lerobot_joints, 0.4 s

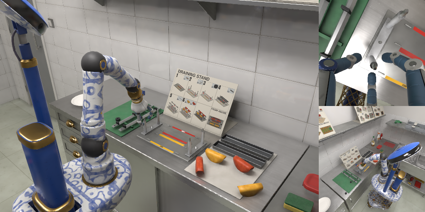R joints -23 7 -7 127 2 28 106, 458 118 1002, 30 9 -95, 0 -100 -9, 44, tips 0 -31 147, 26 15 146, -26 15 147. Torso joints 550. Base. Camera -476 -897 1816, 64 61 -47, 67 -74 -4
{"j1.pos": -23.1, "j2.pos": 7.2, "j3.pos": -6.9, "j4.pos": 126.9, "j5.pos": 1.6, "j6.pos": 27.6, "j7.pos": 106.0, "grip.pos": 31, "thumb_x.pos": 0.0, "thumb_y.pos": -30.6, "thumb_z.pos": 146.6, "index_x.pos": 26.3, "index_y.pos": 14.9, "index_z.pos": 146.4, "middle_x.pos": -25.8, "middle_y.pos": 14.9, "middle_z.pos": 146.7, "t1.pos": 549.6, "forward.pos": 0.0, "left.pos": 0.0, "turn_left.pos": 0.0}

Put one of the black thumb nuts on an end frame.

{"j1.pos": -30.5, "j2.pos": 10.3, "j3.pos": -3.8, "j4.pos": 113.3, "j5.pos": -2.7, "j6.pos": 43.9, "j7.pos": 119.5, "grip.pos": 31, "thumb_x.pos": 0.0, "thumb_y.pos": -30.9, "thumb_z.pos": 146.6, "index_x.pos": 26.6, "index_y.pos": 14.9, "index_z.pos": 146.4, "middle_x.pos": -26.0, "middle_y.pos": 14.9, "middle_z.pos": 146.7, "t1.pos": 549.5, "forward.pos": 0.0, "left.pos": 0.0, "turn_left.pos": 0.0}
